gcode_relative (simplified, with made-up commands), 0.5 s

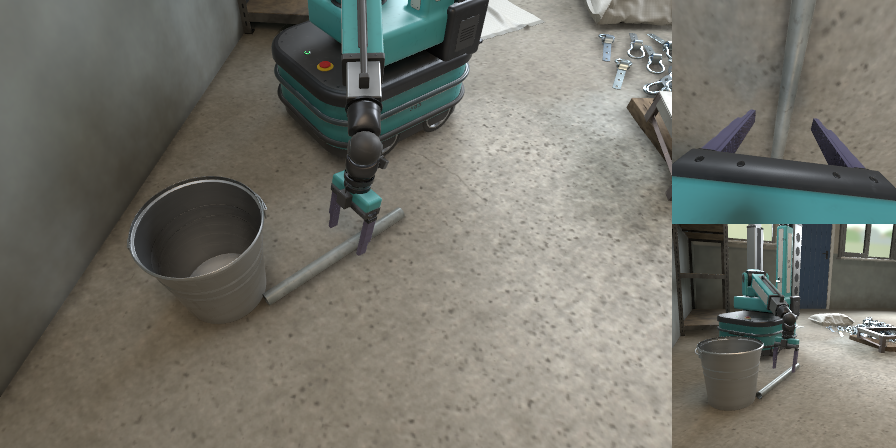R 420 461 64, 20 1 -98, -6 100 0, 104. Camera 797 1017 927, -34 -54 -77, -83 56 -3

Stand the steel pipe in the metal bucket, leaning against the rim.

G91 G1 X5.5 Y0.8 Z-42.0 A0.1 B-0.7 C-0.5 S64.4
